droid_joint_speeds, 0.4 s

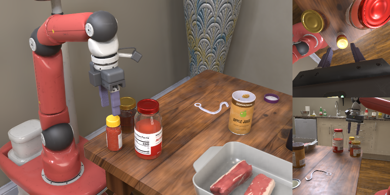R joints 20 -4 12 78 1 102 98, 410 -43 139, 6 -1 -100, 96 -28 6, 54. Torso joints 177. Camera 1038 -619 649, -57 66 -50, 76 65 -1

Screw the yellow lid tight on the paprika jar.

[0.03, -0.76, -0.23, 0.43, 0.19, -0.41, -1.23, 0.00, 0.003]
